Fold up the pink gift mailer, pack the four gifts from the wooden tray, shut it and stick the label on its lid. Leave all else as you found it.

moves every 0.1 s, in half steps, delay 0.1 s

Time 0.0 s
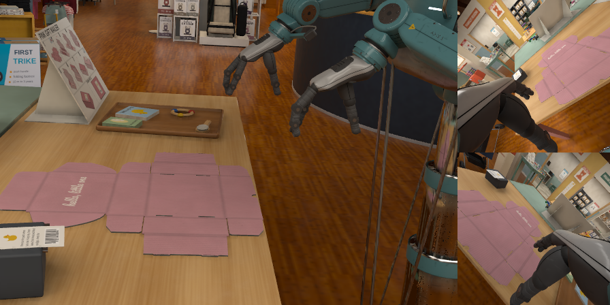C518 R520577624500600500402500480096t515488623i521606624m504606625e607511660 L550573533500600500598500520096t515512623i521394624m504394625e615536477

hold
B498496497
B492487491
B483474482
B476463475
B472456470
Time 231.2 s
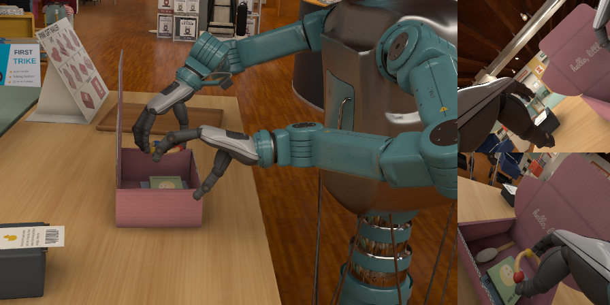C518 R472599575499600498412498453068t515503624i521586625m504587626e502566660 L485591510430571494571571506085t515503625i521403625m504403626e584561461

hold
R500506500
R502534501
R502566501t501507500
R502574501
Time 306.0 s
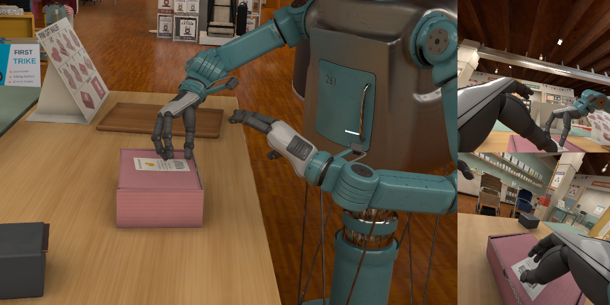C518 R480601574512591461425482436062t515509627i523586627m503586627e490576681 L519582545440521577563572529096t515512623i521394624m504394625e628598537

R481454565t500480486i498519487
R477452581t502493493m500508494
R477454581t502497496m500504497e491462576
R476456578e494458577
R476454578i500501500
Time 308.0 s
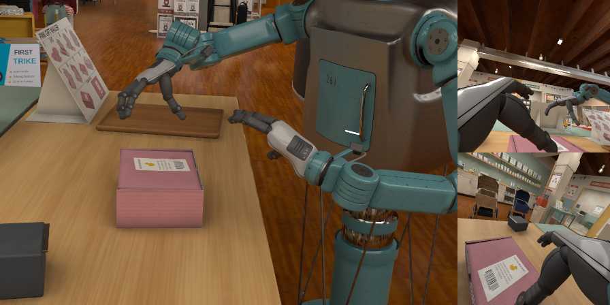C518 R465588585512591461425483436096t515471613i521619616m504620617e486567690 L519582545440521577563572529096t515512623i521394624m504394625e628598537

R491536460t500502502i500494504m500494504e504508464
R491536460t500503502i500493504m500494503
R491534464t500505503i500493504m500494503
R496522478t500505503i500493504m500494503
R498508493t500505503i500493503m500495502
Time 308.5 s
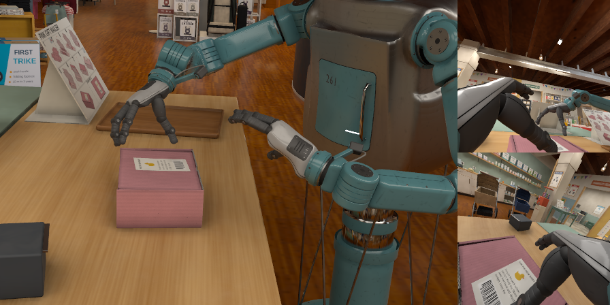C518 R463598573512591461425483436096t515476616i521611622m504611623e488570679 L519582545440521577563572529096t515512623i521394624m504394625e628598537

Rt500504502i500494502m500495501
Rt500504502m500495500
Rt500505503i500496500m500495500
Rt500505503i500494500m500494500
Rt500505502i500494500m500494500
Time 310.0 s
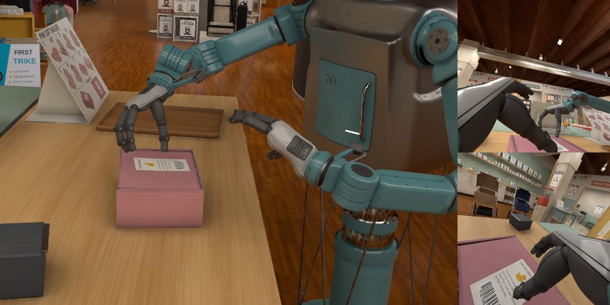C518 R462599573512591461425483436070t515499624i521582625m505585625e488571678 L519582545440521577563572529096t515512623i521394624m504394625e628598537

Rt500507500i500495500m500495500
Rt500507500i500495500m500495500
Rt500506500i500495500m500495500
Rt500506500i500495500m500495500
Rt500506500i500495500m499495500
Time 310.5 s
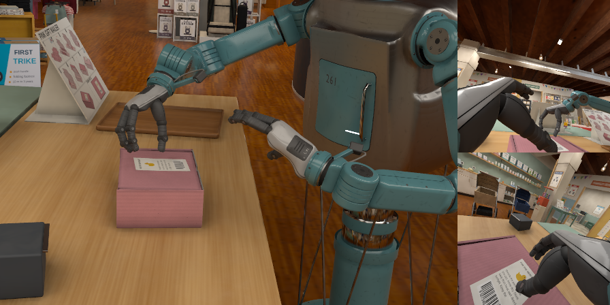C518 R462599573512591461425483436054t515507624i521575625m505577625e488571678 L519582545440521577563572529096t515512623i521394624m504394625e628598537

Rt500506500i500495500m499495500
Rt500506500i500495500m500495500
Rt500506500i500495500m500495500
Rt500505500i500495500m500495500
Rt500505500i500495500m500495500
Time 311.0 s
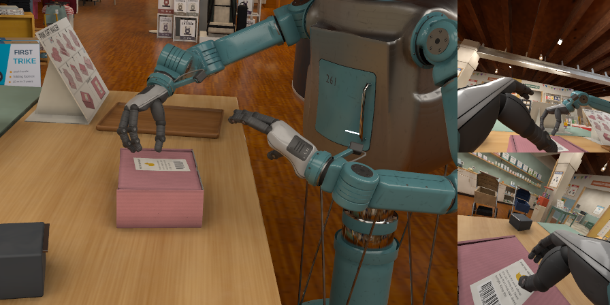C518 R462599572512591461425483436037t515516624i521567625m504570625e488571678 L519582545440521577563572529096t515512623i521394624m504394625e628598537

Rt500505500i500495500m500495500
Rt500505500i500495500m500495500
Rt500505500i500495500m500495500
Rt500505500i500495500m500495500
Rt500505500i500495500m500495500
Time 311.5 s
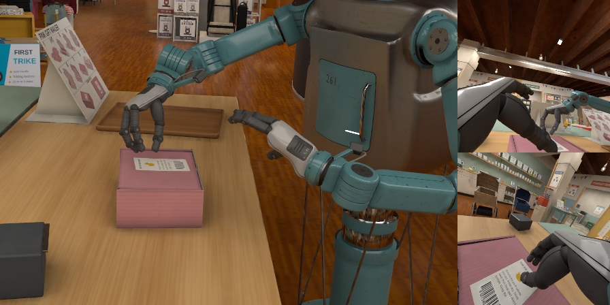C518 R462599572512591461425483436022t515523624i521559625m504562625e488571678 L519582545440521577563572529096t515512623i521394624m504394625e628598537

Rt500505500i500495500m500495500
Rt500505500i500494500m500495500
Rt500505500m500495500
Rt500505500m500495500
Rt500505500
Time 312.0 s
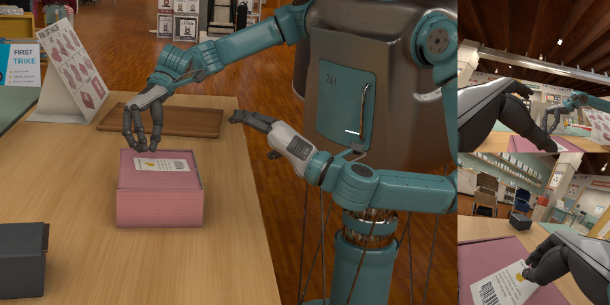C518 R462599572512591461425483436007t516531624i521552626m504554625e488571678 L519582545440521577563572529096t515512623i521394624m504394625e628598537

R500502500t500505500
R500510500t499505500
R500520500t499505500
R500524500t500505500
R501522498t500505500
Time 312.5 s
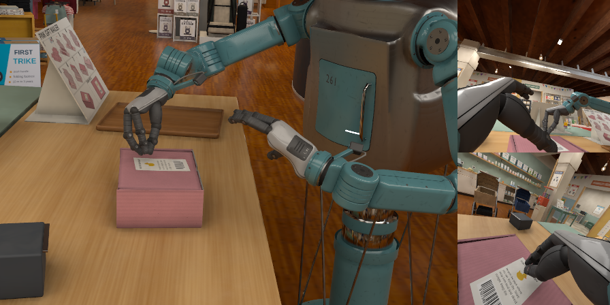C518 R462601573512591461425483436000t515538624i521550626m504551625e489572678 L519582545440521577563572529096t515512623i521394624m504394625e628598537

R500520500t501504499i500497499m500498500
R500516500t501510496i500493497m500496498
R500512500t500503499i500497499m500499500
Rt500503499
hold
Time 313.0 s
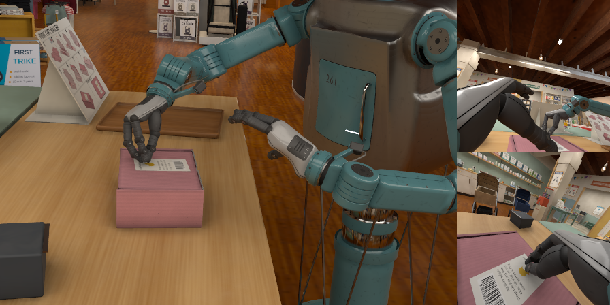C518 R462605572511591460425482436000t515541624i521550626m504549624e489573678 L519582545440521577563572529096t515512623i521394624m504394625e628598537

hold
R501494502t501502499i500499499m500502500
R501478502t500480503i501521503m499525504
R500464500t500445497i503552498m499556498
R500460506t500430485i500569485m500573484
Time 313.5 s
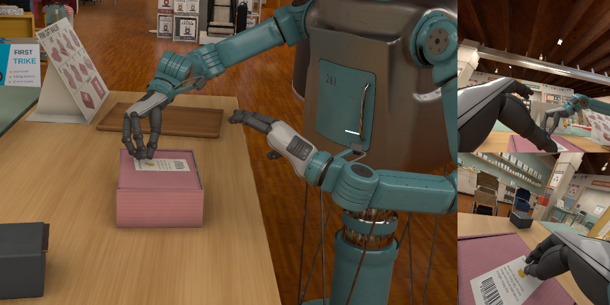C518 R462602572512591461425483436018t515530626i522563628m503564628e489573678 L518582545440521577563572529096t515512623i521394624m504394625e628598537

R499458539t499447481i498555479m501552482
R499456577t499472484i498530483e487476575
R502454596t500490492i499512491m501509493
R504454597t501496496
R502454596
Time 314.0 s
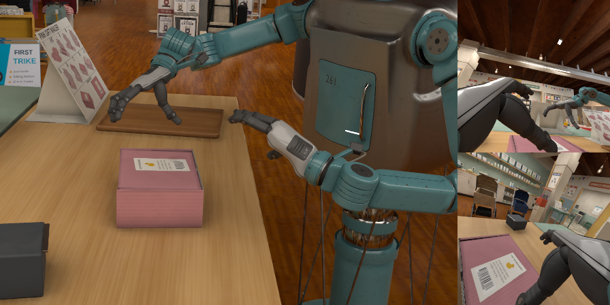C518 R463590589511591461425482437096t515465608i521629608m504629609e486567692 L519582545440521577563572529096t515512623i521394624m504394625e628598537

R502456596m500501499
R502454596
R501456590
R501472556
hold
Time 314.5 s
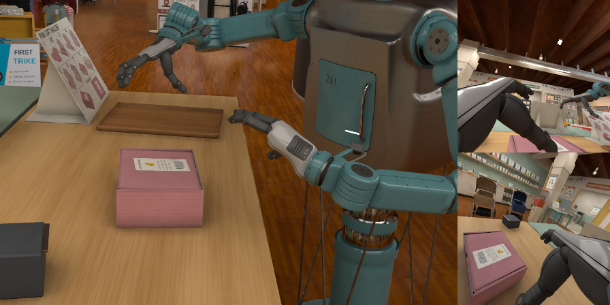C518 R463578613511591461425482437096t515464607i521630607m504630608e490559716 L519582545440521577563572529096t515512623i521394624m504394625e628598537

hold
hold
hold
hold
hold
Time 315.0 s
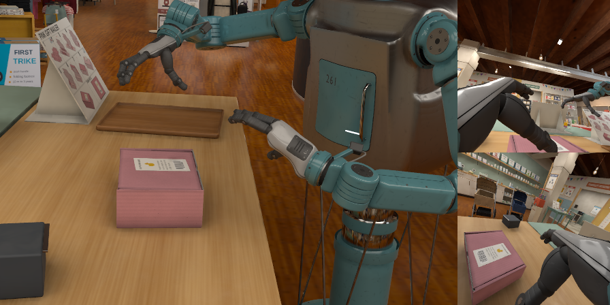C518 R463578614512591461425483436096t515464607i521630607m504630608e490558718 L519582545440521577563572529096t515512623i521394624m504394625e628598537

R500500500
hold
hold
hold
hold
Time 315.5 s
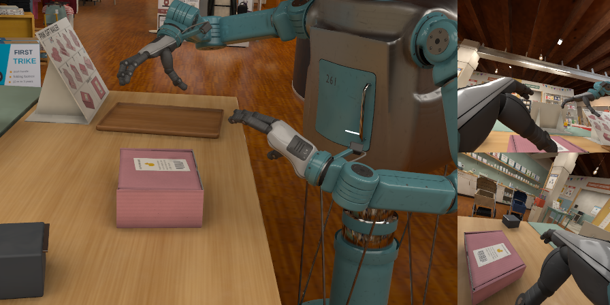C518 R463578614512591461425483436096t515464607i521630607m504630608e490557718 L519582545440521577563572529096t515512623i521394624m504394625e628598537

done
